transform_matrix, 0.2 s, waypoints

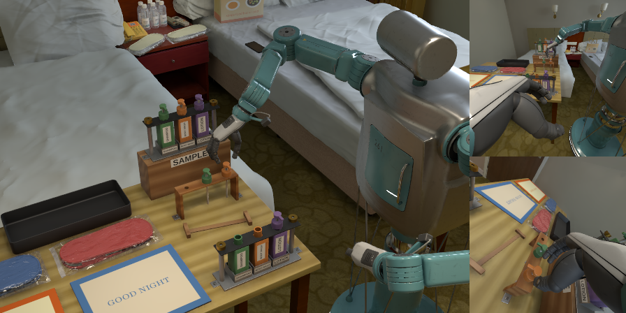R 502 -325 172, 0 0 -100, 100 -8 0, 42, tips 15 19 125, 24 75 126, 7 75 125. L 400 320 252, -56 -32 -77, -50 86 0, 58, tips 15 -10 124, 24 -83 125, 7 -83 125. Base. Camera 1083 1096 1220, -33 -76 -56, -92 40 -1
right matrix: 0.077 0.997 0.000 0.502 0.997 -0.077 0.000 -0.325 0.000 0.000 -1.000 0.172; gripper: 0.042; thumb: 0.015 0.019 0.125; index: 0.024 0.075 0.126; middle: 0.007 0.075 0.125
left matrix: -0.661 -0.503 -0.557 0.400 -0.385 0.865 -0.323 0.320 0.644 0.001 -0.765 0.252; gripper: 0.058; thumb: 0.015 -0.010 0.124; index: 0.024 -0.083 0.125; middle: 0.007 -0.083 0.125
base: 0.000 0.000 0.000

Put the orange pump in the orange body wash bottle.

right matrix: 0.075 0.997 -0.001 0.502 0.997 -0.075 0.000 -0.325 0.000 -0.001 -1.000 0.149; gripper: 0.041; thumb: 0.016 0.019 0.125; index: 0.024 0.075 0.125
left matrix: -0.667 -0.498 -0.554 0.400 -0.375 0.867 -0.328 0.320 0.644 -0.011 -0.765 0.252; index: 0.024 -0.084 0.125; middle: 0.007 -0.084 0.126
